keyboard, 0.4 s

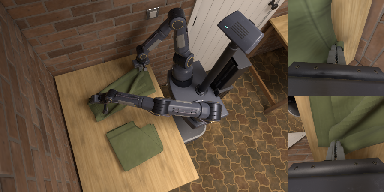R 59 1393 798, 0 100 0, -93 0 -37, 4. L -267 1402 537, -66 75 10, -75 -64 -15, 3. Base. Camera 1448, 6 92 39, 100 -6 0

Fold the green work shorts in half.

R> d1 r15 s6 k1 l1 x1 L> d2 r10 s6 k3 e4 x2
